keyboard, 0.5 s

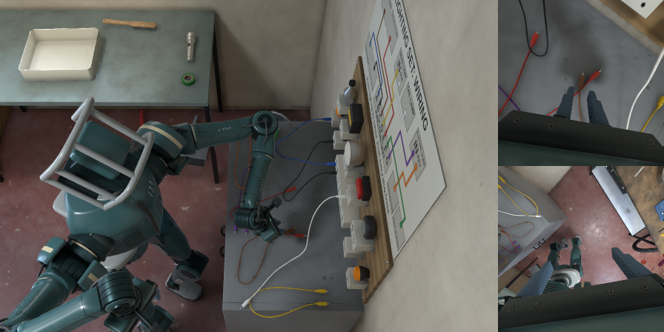R -254 1081 265, 0 100 0, -47 0 -88, 110. L 87 1451 653, 51 83 23, 43 -1 -90, 25. Base. Camera 2421, -1 85 52, 100 1 0

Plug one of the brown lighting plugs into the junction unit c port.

L> d22 f17 w15 q1
